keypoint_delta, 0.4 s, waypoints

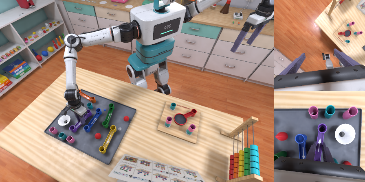R -393 871 434, -8 99 -12, -84 0 54, 25. L 568 460 675, 0 100 0, -86 0 -50, 128. Base. Camera 899, -1 78 62, 100 2 0

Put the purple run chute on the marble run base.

R523434501483501514522501484 L500500500 B500500500
